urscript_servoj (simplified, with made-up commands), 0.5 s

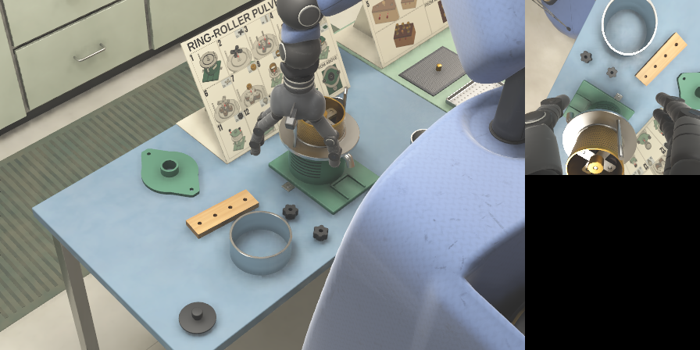R joints 100 39 -120 115 -66 -3 125, 661 -210 162, -1 0 -100, 79 62 -1, 145, tips 0 -84 177, 15 83 178, -15 83 178. Torso joints 820. Base. Camera -312 582 1360, 57 -41 -71, -58 -82 1
servoj([1.7443, 0.6854, -2.1016, 2.0054, -1.1432, -0.0476, 2.1783])
rq_move(13)
set_thumb([0.000, -0.084, 0.177])
set_index([0.015, 0.083, 0.178])
set_middle([-0.015, 0.083, 0.178])
set_torso([0.820])
set_base([0.000, 0.000, 0.0000])

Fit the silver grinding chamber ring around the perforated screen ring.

servoj([1.6408, 0.5137, -2.0734, 2.0517, -1.1272, -0.1502, 2.3916])
set_torso([0.823])
set_base([0.000, 0.000, -0.0003])
